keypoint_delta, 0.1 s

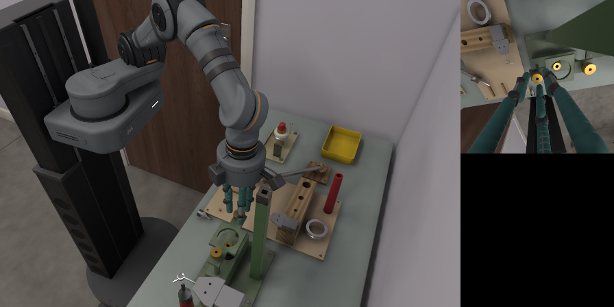R 22 656 499, -1 100 -1, 10 -1 -99, 34. Base. Camera 805, 0 68 73, 100 0 0

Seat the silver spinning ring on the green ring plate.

R502479499500500502500500502 B500500500
